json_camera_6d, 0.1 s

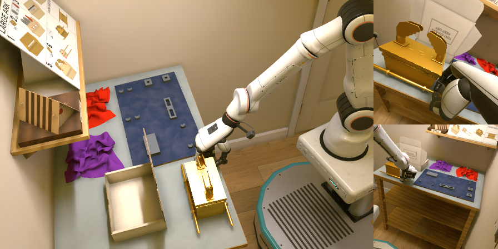R 96 157 1334, 11 78 61, -98 17 -5, 0, tips 24 53 155, 26 78 157, 10 64 89, -14 62 80, -31 59 72. Camera 1136, -6 -65 -76
{"arm": {"position": [0.096, 0.157, 1.334], "rotation": [0.141, 0.597, -0.790, -0.984, 0.169, -0.047], "gripper": 0.000, "thumb": [0.024, 0.053, 0.155], "index": [0.026, 0.078, 0.157], "middle": [0.010, 0.064, 0.089], "ring": [-0.014, 0.062, 0.080], "little": [-0.031, 0.059, 0.072]}}

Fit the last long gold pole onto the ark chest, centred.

{"arm": {"position": [0.096, 0.157, 1.334], "rotation": [0.140, 0.598, -0.789, -0.985, 0.169, -0.047], "gripper": 0.000, "thumb": [0.024, 0.050, 0.155], "index": [0.026, 0.081, 0.157], "middle": [0.010, 0.064, 0.089], "ring": [-0.014, 0.062, 0.080], "little": [-0.031, 0.059, 0.072]}}
